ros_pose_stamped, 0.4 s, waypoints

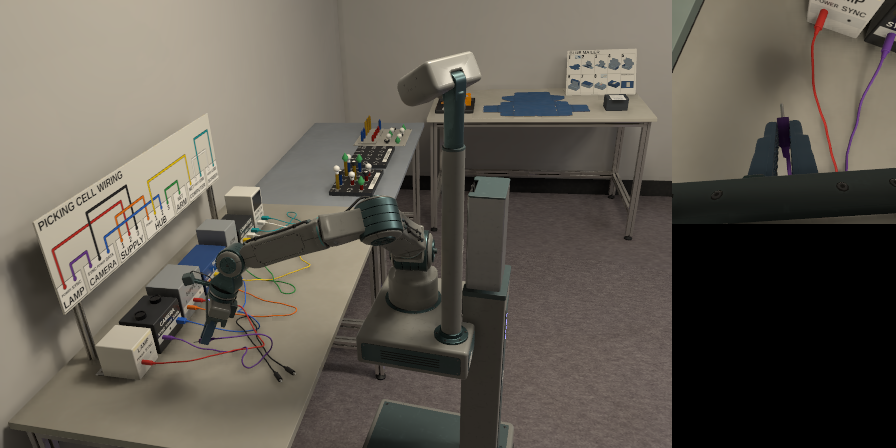R 476 447 131, 39 23 -89, 52 -85 0, 11. Base. Camera -282 1405 980, 34 -83 -44, -94 -34 -8
pose: {position: {x: 0.4758, y: 0.4471, z: 0.1314}, orientation: {x: -0.936, y: -0.265, z: -0.223, w: 0.062}}
gripper: {position: 0.0106}
base: {forward: 0.0000, left: 0.0000, turn_left: 0.000}

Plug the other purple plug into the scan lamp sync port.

pose: {position: {x: 0.5863, y: 0.4345, z: 0.0581}, orientation: {x: -0.970, y: -0.067, z: -0.234, w: 0.011}}
gripper: {position: 0.0000}
